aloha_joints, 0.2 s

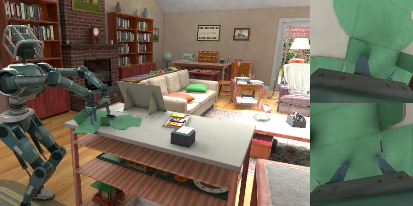R joints 98 7 -125 74 104 -57 61, 529 -34 16, 10 0 -99, 2 -100 0, 80. L joints 92 21 -114 67 102 -49 47, 613 93 41, 25 -24 -94, 3 -97 26, 0. Torso joints 357. Base. Camera 1056 -1677 608, -4 97 -26, 100 4 2
[1.613, 0.367, -1.995, 1.170, 1.786, -0.863, 0.814, 0.00, 1.712, 0.124, -2.185, 1.290, 1.809, -1.001, 1.067, 0.73, 0.357, 0.000, 0.000, 0.000]

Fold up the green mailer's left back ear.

[1.589, 0.334, -2.007, 1.128, 1.801, -0.844, 0.802, 0.00, 1.680, 0.116, -2.197, 1.271, 1.797, -0.976, 1.064, 0.73, 0.355, 0.000, 0.000, 0.000]
